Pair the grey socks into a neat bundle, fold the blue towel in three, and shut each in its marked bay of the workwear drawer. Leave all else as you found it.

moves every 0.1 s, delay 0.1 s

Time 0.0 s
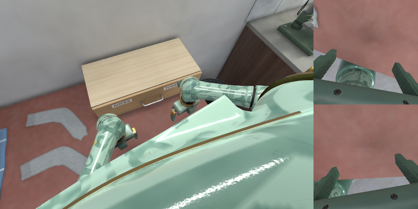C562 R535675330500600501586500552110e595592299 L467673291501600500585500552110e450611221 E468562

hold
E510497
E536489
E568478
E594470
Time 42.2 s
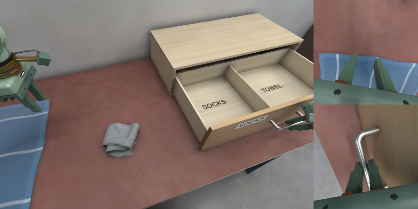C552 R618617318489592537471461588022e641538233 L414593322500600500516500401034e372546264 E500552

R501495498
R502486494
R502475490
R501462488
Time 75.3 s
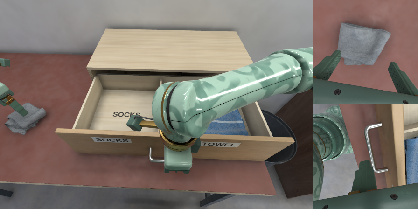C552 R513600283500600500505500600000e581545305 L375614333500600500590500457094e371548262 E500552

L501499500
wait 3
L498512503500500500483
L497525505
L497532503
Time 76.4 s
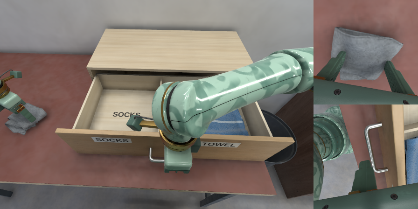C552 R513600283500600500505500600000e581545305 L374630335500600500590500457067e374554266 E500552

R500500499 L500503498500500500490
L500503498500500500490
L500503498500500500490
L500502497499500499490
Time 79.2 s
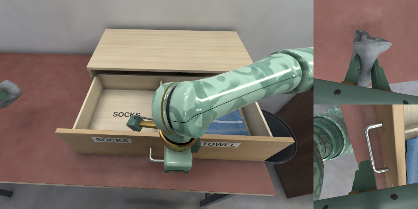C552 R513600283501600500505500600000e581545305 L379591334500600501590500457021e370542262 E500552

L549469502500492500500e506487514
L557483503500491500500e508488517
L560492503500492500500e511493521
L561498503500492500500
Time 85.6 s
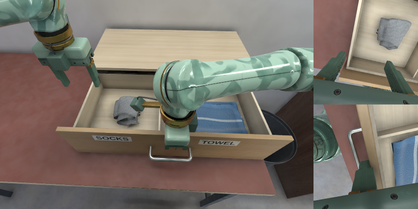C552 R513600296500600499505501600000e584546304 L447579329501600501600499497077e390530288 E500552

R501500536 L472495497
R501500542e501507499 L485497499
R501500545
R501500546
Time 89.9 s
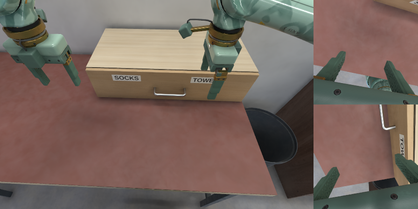C552 R540580332500600500505500600110e602537297 L437577328500600500600500497077e383530280 E500552

hold
hold
hold
hold
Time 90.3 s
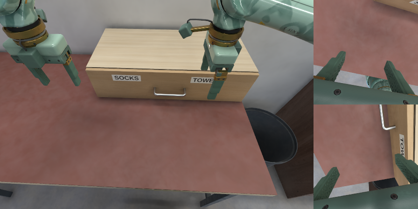C552 R540580332500600500505500600110e601537297 L437577328500600500600500497077e383530280 E500552

done
